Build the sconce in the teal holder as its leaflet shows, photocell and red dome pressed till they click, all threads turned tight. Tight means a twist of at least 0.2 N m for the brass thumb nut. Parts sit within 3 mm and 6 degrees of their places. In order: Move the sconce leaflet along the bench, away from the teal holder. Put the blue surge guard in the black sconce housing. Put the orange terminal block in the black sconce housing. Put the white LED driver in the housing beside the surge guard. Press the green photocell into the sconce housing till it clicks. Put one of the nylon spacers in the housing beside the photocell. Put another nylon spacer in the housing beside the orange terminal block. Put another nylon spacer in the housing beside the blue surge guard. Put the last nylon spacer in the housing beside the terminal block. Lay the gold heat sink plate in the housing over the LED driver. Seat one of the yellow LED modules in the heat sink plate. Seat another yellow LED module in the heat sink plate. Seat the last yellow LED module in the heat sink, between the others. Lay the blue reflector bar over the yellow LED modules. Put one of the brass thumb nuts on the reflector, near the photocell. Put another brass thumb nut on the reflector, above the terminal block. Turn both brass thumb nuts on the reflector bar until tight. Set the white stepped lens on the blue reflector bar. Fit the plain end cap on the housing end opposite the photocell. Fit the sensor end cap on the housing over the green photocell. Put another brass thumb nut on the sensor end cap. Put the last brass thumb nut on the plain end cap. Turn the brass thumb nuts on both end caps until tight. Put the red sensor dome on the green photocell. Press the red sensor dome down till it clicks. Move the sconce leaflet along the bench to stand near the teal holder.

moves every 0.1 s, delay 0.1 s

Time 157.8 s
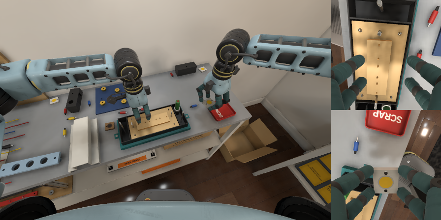C555 R541607327500600499557500418032t519476630i519524630m481524630r481476631e601539282 L471614321501600500460500592058t518537631i519463631m481463631r481537631e403554290 E500555

L423482503499485501500
L423482503499484501500
L424482504499485501500
L425483503500485501500
L430485503500486501500
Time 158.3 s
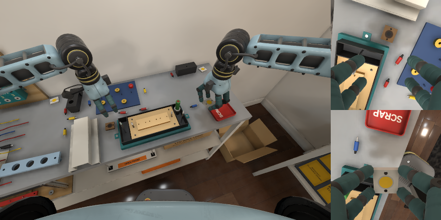C555 R541606327500600499557500418032t519476630i519524630m481524630r481476631e601539282 L439607323501600500441500581058t518537631i519463631m481463631r481537631e384552272 E500555

L437488502500487501500e483497469
L452499502500490501500e489498478
R501500499 L467509501499493501500
L483511500
L493507500500498501500
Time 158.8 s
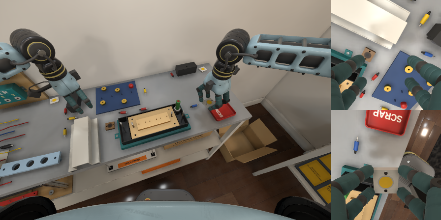C555 R541606327500600499557500418032t519476630i519524630m481524630r481476631e601539282 L417605325501600500429501571058t518537631i519463631m481463631r481537631e377551260 E500555

hold
hold
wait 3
L501499499
R501500499
hold
